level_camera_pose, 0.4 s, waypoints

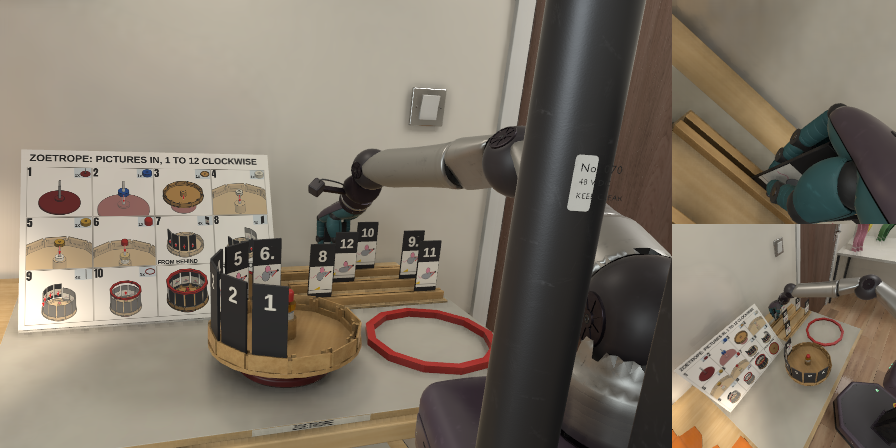R 15 397 1207, 0 100 -1, -48 0 88, 0, tips 15 39 124, 21 55 125, 4 53 125, -13 50 122, -28 52 109. Base. Camera 460, 2 26 97, 100 -8 0
R504599552500600499452500588000t500500500i500500500m500500500r500500500l500500500 B500500500

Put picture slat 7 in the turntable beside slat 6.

R504598552500600499452500588000t501507498i501497499m500499500r500499499
